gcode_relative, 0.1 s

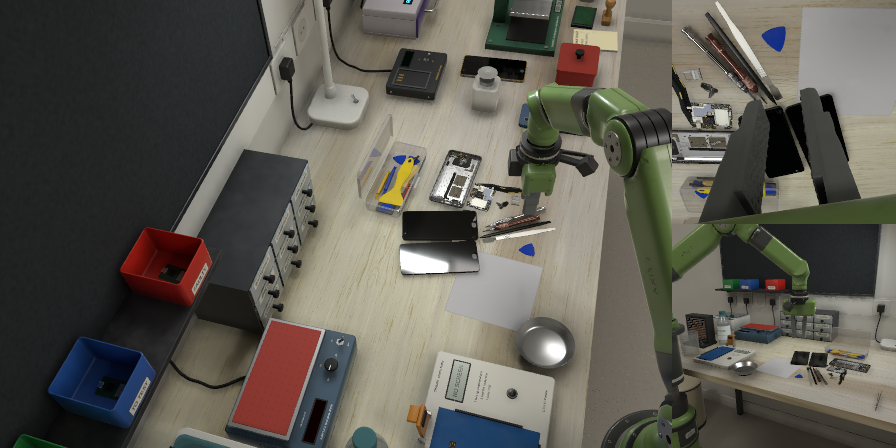R 474 -146 143, -1 0 -100, -83 55 1, 25. Camera -92 434 1101, 58 -22 -78, -46 -88 -9

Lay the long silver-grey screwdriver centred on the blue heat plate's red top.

G91 G1 X9.9 Y-17.4 Z-10.5 A0.1 B0.1 C3.9 S25.1
